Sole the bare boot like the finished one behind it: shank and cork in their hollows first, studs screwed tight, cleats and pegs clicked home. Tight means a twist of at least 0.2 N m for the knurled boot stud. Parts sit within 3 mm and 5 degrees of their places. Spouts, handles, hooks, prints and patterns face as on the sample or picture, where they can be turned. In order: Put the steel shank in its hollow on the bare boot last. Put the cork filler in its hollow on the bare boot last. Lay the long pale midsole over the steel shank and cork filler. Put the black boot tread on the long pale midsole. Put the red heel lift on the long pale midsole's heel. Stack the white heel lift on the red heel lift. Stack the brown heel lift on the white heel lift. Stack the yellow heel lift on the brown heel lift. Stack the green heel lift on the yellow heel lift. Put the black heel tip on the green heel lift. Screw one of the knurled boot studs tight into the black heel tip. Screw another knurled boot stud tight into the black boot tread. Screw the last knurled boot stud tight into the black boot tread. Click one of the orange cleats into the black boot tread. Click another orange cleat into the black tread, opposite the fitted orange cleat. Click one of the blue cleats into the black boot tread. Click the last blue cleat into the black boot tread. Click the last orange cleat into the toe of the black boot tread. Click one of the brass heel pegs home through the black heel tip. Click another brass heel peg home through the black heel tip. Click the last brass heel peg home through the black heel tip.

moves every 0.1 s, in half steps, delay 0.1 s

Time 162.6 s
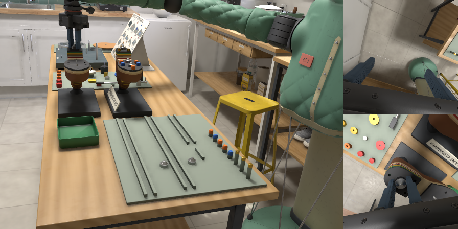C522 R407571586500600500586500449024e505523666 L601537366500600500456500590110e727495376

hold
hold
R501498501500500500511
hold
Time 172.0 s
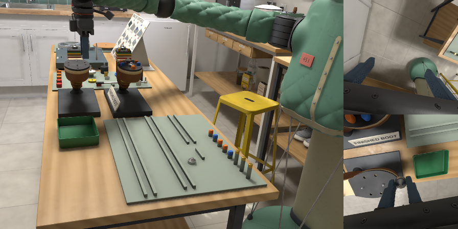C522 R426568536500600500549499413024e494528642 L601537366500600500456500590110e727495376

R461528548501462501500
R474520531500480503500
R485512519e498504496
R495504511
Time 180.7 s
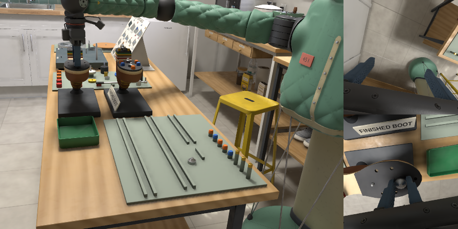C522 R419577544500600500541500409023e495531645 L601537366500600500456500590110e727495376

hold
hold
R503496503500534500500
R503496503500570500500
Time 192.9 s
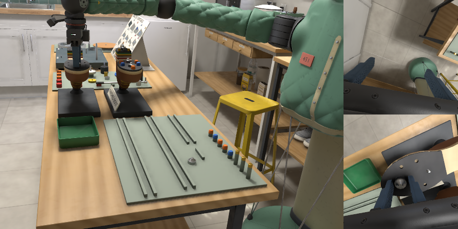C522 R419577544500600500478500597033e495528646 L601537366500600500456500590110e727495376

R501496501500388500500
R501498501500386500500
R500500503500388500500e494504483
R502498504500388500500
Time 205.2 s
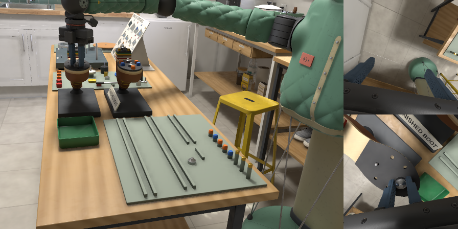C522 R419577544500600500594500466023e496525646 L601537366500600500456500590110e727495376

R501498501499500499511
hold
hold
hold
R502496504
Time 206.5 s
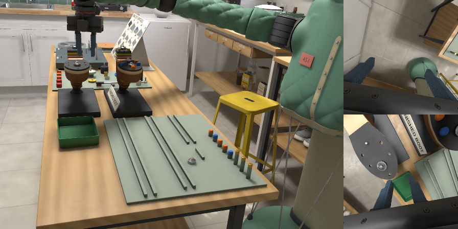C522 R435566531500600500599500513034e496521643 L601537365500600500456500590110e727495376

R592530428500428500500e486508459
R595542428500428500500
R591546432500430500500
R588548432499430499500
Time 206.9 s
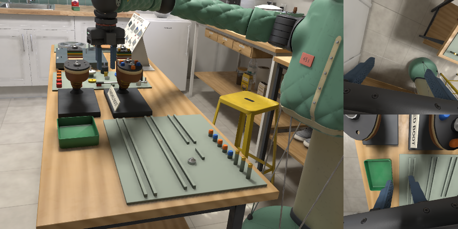C522 R454575515499600500579500561034e493523636 L601537365500600500456500590110e727495376

R588546432499430499500
R590548431500430500500e484522438
R592548428500428500500e484522430
R590548431500430500500e485526428
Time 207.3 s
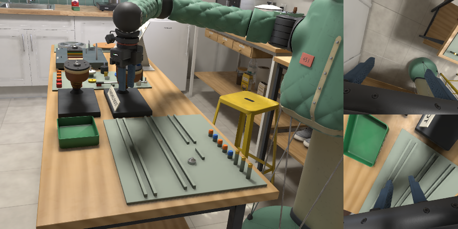C522 R470584502499600500544500590034e491526629 L601537366500600500456500590110e727495376

R588548432499430499500e486528427
R591548432499430499500e489524421
R591548432500430500500e490528417
R590548431500430500500e493532411
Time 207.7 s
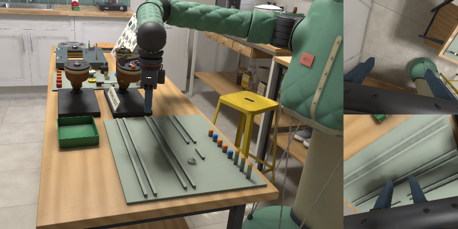C522 R491596485500600500488500599034e488532611 L601537366500600500456500590110e727495376

R591546429499428499500e495532405
R588548432499432499500
R586546435497438500500
R576544442499450501500
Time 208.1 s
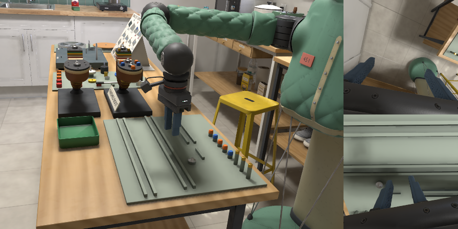C522 R509606470500600500443500582034e487537594 L601537365500600500456500590110e727494376

R564536453500464500500
R548526463500478500500
R533520476499488499500
R519510488
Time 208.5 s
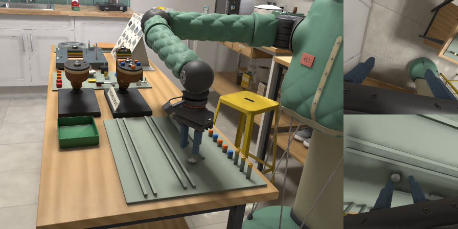C522 R520613461500600500428500569034e488541583 L601537365500600500456500590110e726494376

R508502497
hold
hold
hold
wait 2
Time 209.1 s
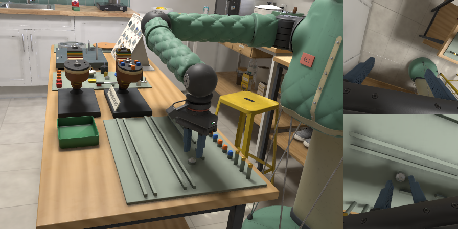C522 R521614460500600500428500569034e488542582 L601537366500600500456500590110e727494376

R500498500
hold
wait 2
R500506503
R500514503499502501500
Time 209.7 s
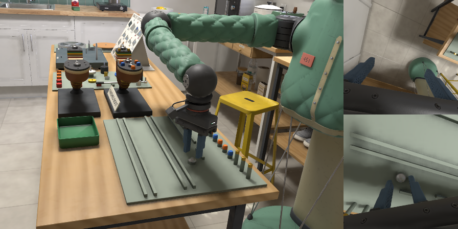C522 R521614460500600500428500569034e488542581 L601537366500600500456500590110e727494376

R500522503
R503524503500502500500
R501520501
R501514501
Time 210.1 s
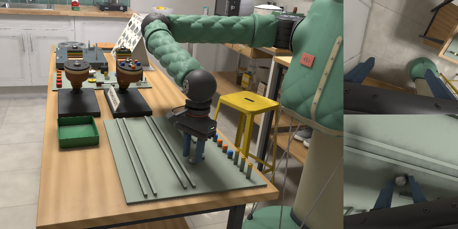C522 R521619460500600500428500570034e488545581 L601537366500600500456500590110e727494376

hold
hold
R500496503500500500479
Re501496490
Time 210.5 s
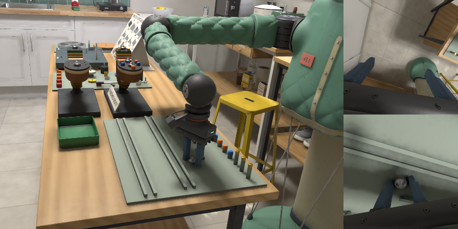C522 R521621460500600500428500570034e488546581 L601537366500600500456500590110e727494376

hold
hold
hold
hold
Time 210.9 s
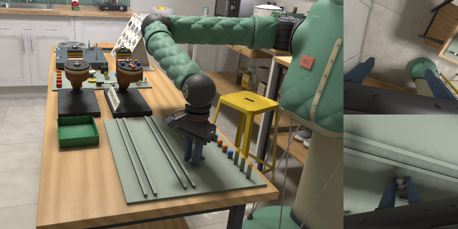C522 R521620460500600500428500570022e488545581 L601537365500600500456500590110e726495377

hold
hold
R501486501
R500470503500498500500
R495454509500490500500
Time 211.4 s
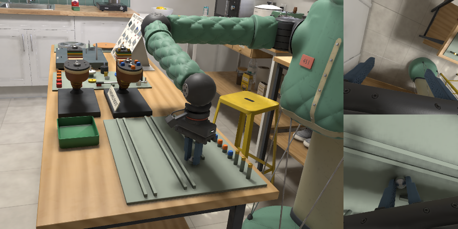C522 R521618460500600500428500569022e488543581 L601537365500600500456500590110e726495376

R484444518500478500500
R459440541499460501500
R436442563500442500500
R422446575500434500500
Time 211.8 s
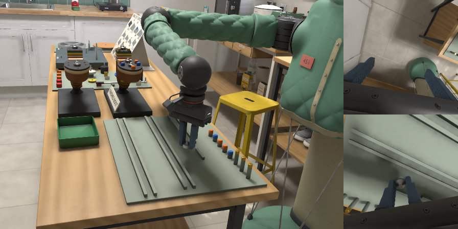C522 R515608466499600500415500553022e488539587 L601537365500600500456500590110e726495376

R415448579500430500500
R412450582500428500500e501482581
R412450582500428500500e504480581
R416450581501430501500
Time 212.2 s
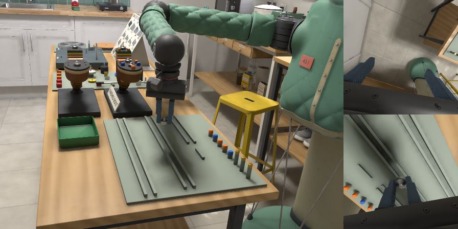C522 R495597484500600499400500498022e488533611 L601537366500600500456500590110e727495377

R415448582501430501500
R416450581500430500500
R411448584500428500500
R411450584500428500500
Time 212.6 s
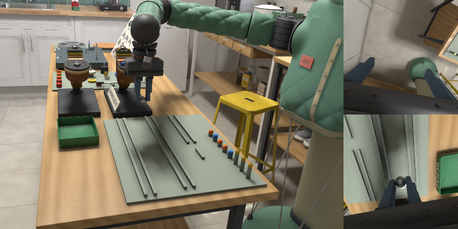C522 R479588499500600500411500455022e489532623 L601537366500600500456500590110e727495376

R416452581500430500500e512490549
R416450581501430501500
R416450581501430501500
R415452579500430500500
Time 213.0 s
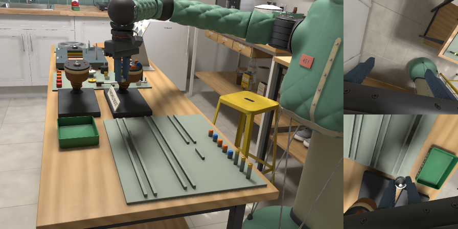C522 R459577518500600500450500414022e494529640 L601537366500600500456500590110e727495376

R414452581500430500500
R411454584499428501500e509490525
R412462585500426503500
R414474583501428501500
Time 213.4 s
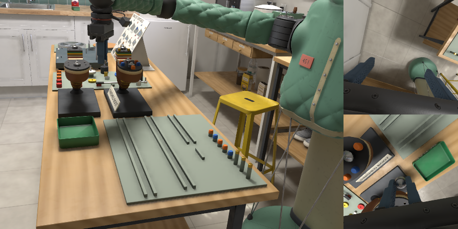C522 R440568535500600499499499400022e497528648 L601537366500600500456500590110e727495376

R411486586501428501500
R416504581500434500500
R422518575499440501500
R438526560500454503500
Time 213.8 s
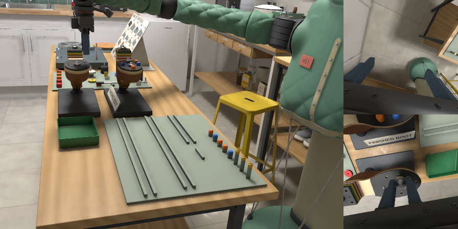C522 R424567550501600500541499409022e498529651 L601537366500600500456500590110e727495376

R456528544501470501500
R473520526501486501500e497508492
R485512516e497504492
R493504510e497504492
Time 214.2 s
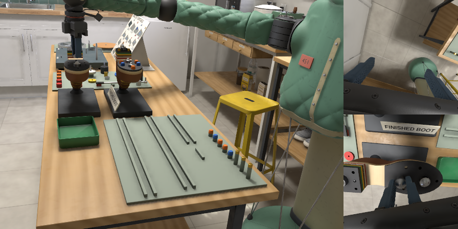C522 R415573558500600500557500418022e498532653 L600537366500600500456500590110e727495376

Re494502486
hold
hold
R501502501
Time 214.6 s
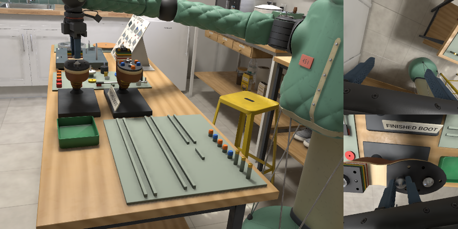C522 R415574558500600500557500418022e498532653 L601537366500600500456500590110e727496376

R501510501
R501512501
R501510501
hold
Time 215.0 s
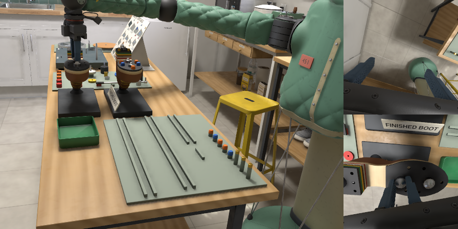C522 R415576558500600500557500418022e498533653 L601537366500600500456500590110e727495376

hold
R501502501499534499500
R501502501499572499500
R501502501500596500500
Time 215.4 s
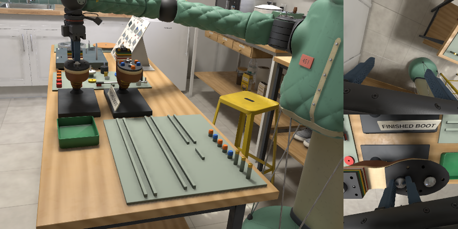C522 R415576558500600500543500410022e498533653 L601537366500600500456500590110e727495376

R501502501500606500500e494502486
R501502501499610501500
R501502501499612501500e497500492
R501502501499612499500
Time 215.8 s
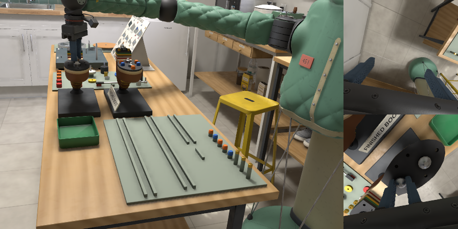C522 R415576558500600500460500408022e498532654 L601537366500600500456500590110e727495376

R501502501499616499500
R501502501500614500500e495496487
R501502501500612500500
R501502501500614500500
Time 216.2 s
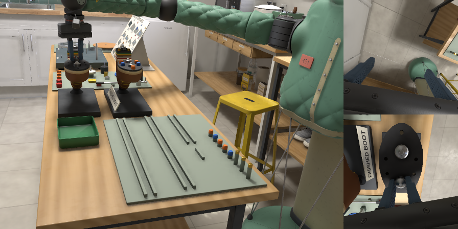C522 R415576558500600500406500467022e498531653 L601537366500600500456500590110e726495376

R501502501500612500500
R501500501500614500500
R501500501500614500500e495498487
R501500501500612500500
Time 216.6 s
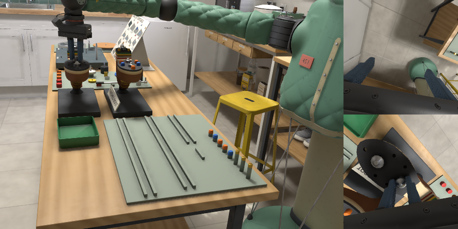C522 R415576558500600500406500535022e498532653 L601537366500600500456500590110e726495376

R501500501500614500500
R501500501500612500500
R501500501500612500500e495496487
R501500501500612500500
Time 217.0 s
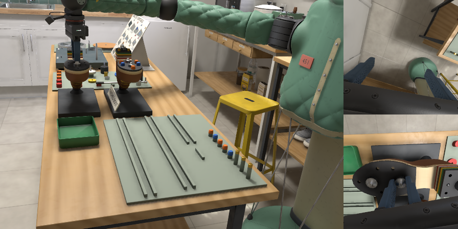C522 R415576558500600500472500596022e499530654 L601537366500600500456500590110e727495376

R501500501500612500500
R501500501500612500500
R501500501500612500500e495498487
R501500501500612500500
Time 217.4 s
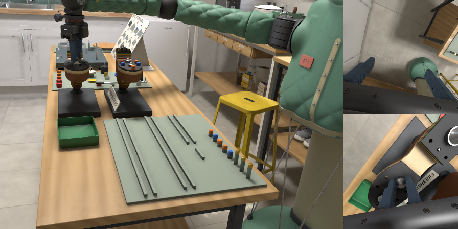C522 R415576558500600500550500587022e499529654 L601537366500600500456500590110e727495376

R501500501500612500500
R501500501500614500500
R501500501500614500500e497496489
R501500501500612500500
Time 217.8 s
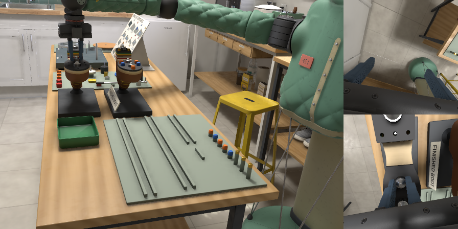C522 R415576558500600500597500523022e499529654 L601537366500600500456500590110e727495376

R501500501500602500500
R501500501500594500511
R501500501500560500500
R501500501500526500500
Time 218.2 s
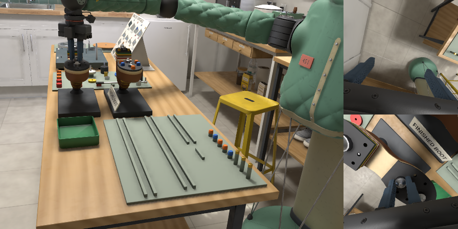C522 R415576558500600500592500461022e499528653 L601537366500600500456500590110e727495376

hold
hold
hold
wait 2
R502498504
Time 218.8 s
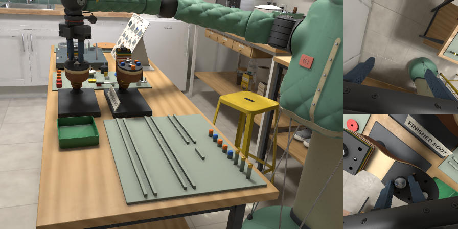C522 R415576558500600500591500459033e499528653 L601537366500600500456500590110e727495376

hold
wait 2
R503498503499466501500e495498490
R503496503499430501500
R502496504500406500500
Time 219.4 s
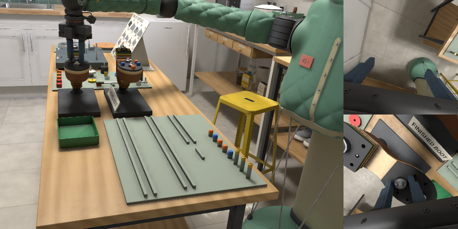C522 R415576558499600500598501482033e499528654 L601537366500600500456500590110e727495376

R500498503500394500500
R500498503500388500500
R500498503500390500500e495504487
R503498503500388500500
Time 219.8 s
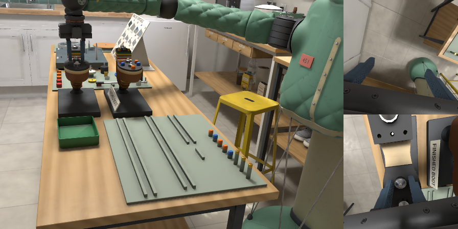C522 R415576559500600500582500557033e499529654 L600537366500600500456500590110e727495376

R503496503500388500500
R503498503500386500500
R500498503500390500500
R500498503500388500500e495502487
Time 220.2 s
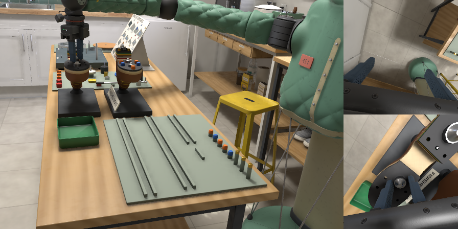C522 R415576559500600500525500597033e499530654 L601537366500600500456500590110e727495376

R501498501499388501500
R501496501499386501500
R501498501500388500500
R500498503500386500500
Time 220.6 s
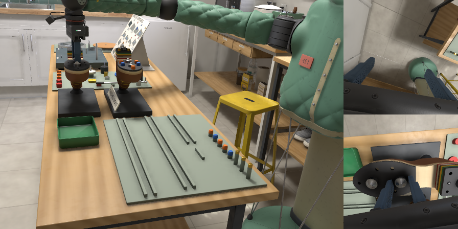C522 R415576559500600500447500585033e499531654 L601537366500600500456500590110e727496376

R500498503500388500500e494504486
R502498504500388500500
R503498503500386500500
R501498501500386500500
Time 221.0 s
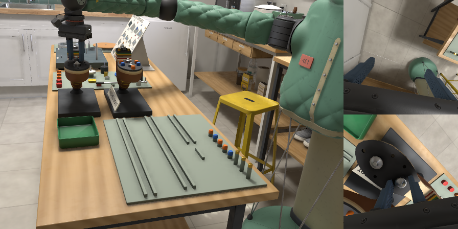C522 R415576559500600500402500520033e498531654 L601537366500600500456500590110e727495376

R501496501499388501500e494500486
R501498501499388501500
R502496504500390500500
R500498503500388500500
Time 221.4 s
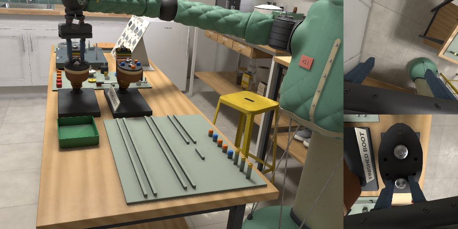C522 R415576558500600500424500435033e499532654 L601537366500600500456500590110e727496376

R500498503500386500500
R503498503500388500500e492500485
R503498503500392500500
R501496501500400500500
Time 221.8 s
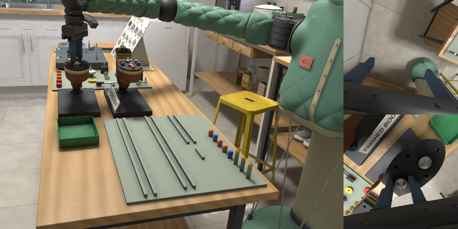C522 R415576558500600500486500401033e498533654 L600537366500600500456500590110e727496376

R500498503500414500480
R501498501500448500500
R503500503500480500500
hold
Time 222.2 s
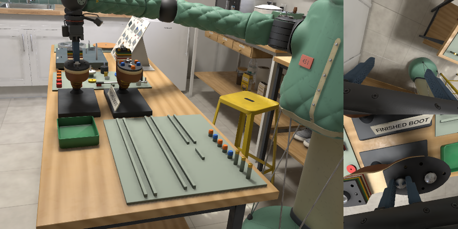C522 R415576558500600500536500407022e498533654 L601537366500600500456500590110e727496376

hold
hold
R503498503500534500500
R503498503500570500500
R503498503500596500500e494498486
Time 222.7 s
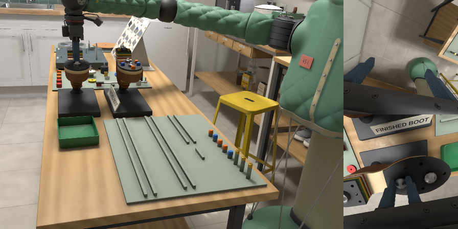C522 R415576558500600500521500402022e498533654 L601537366500600500456500590110e727496376

R503498503500608500500
R503498503500614500500
R502498504499616499500e494496486
R502498504499614499500
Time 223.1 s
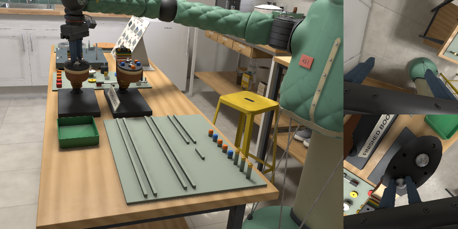C522 R415576558500600500448500415022e498532654 L601537366500600500456500590110e727496376

R502498504500614500500
R502498504500614500500
R502498504500616500500
R502498504500614500500e494498486
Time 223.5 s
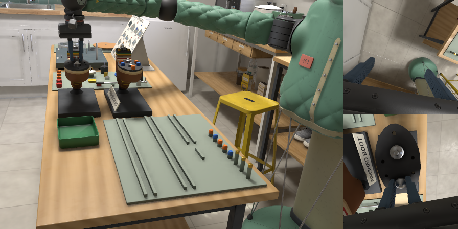C522 R415576558500600500402500479022e498532654 L601537366500600500456500590110e727496376

R502498504500616500500
R503498503500614500500
R503498503500614500500
R503498503499614499500e495498487
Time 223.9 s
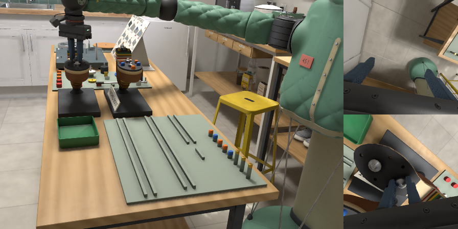C522 R415576558499600500418500557022e499531654 L601537366500600500456500590110e727496376

R503498503499616499500
R504498504499614499500
R504498504500614497500e495498487
R503498503500612497500
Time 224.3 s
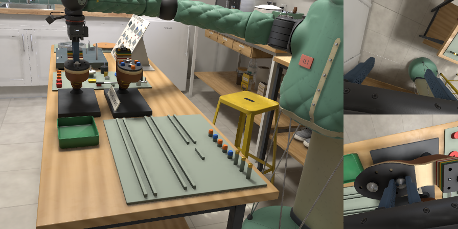C522 R415576558499600500485500599022e499530654 L600537366500600500456500590110e727496376

R503498503501616499500
R503498503500616500500
R503498503500612500500e495498487
R503498503499612499500
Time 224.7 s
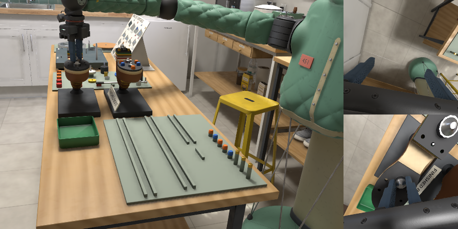C522 R415576558499600500554500584022e499530654 L601537366500600500456500590110e727496376

R503498503499614499500
R503498503499614499500e495498487
R503498503499612499500
R503498503500600497500
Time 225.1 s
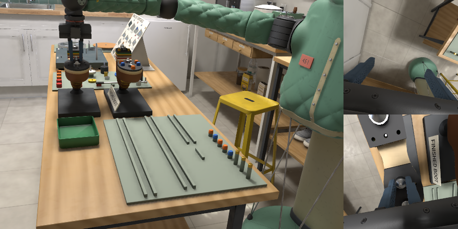C522 R415576559499600500600501508022e499528654 L601537366500600500456500590110e727496376

R503498503501586499511
R503498503500552500500
hold
hold
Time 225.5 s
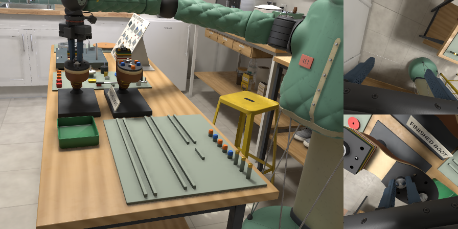C522 R415576559499600500591501459022e499528654 L600537366500600500456500590110e727496376

hold
hold
hold
hold
